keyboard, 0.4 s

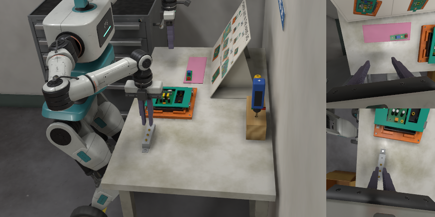R -124 921 1248, 0 100 0, 99 1 -16, 15. L -22 873 1805, 0 100 0, -7 0 -100, 82. Base. Camera 1000, -4 57 82, 100 7 0

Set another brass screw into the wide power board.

R> d1 f11 w3
